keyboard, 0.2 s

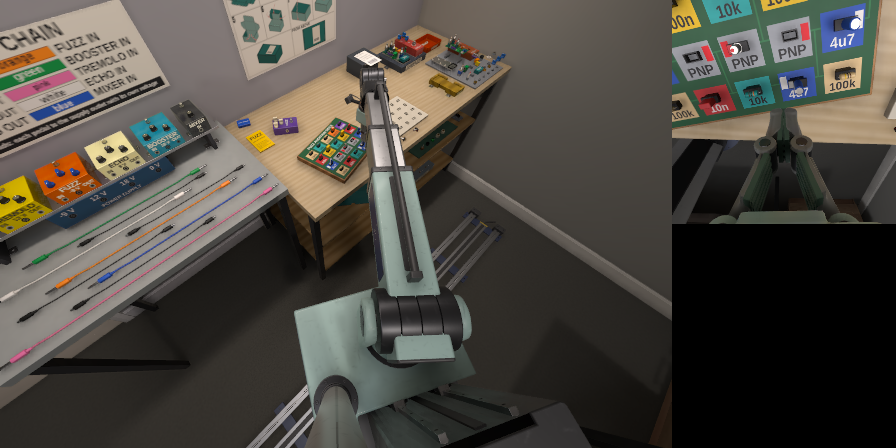R 114 695 783, 1 100 0, 67 -1 74, 0. Base. Camera 790, 0 87 49, 100 0 0

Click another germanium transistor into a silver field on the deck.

> d38 w21 e4 z30
